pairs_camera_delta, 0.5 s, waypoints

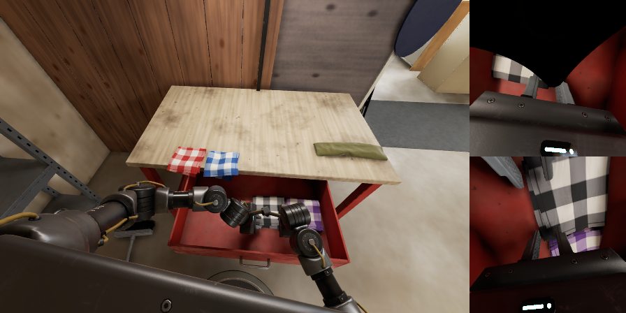R 193 283 743, 2 46 89, 8 -88 46, 30. L 98 277 750, 48 44 76, -8 89 -46, 30. Base. Camera 1458, 0 -64 -77

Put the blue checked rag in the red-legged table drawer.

R: position x=-1 y=-3 z=-25 rotation rx=+1.0 ry=+0.1 rz=+0.1 grip=+9 | L: position x=-1 y=-3 z=-25 rotation rx=+0.5 ry=+0.0 rz=+0.0 grip=+9 | base forward=+0 left=+0 turn_left=+0.0
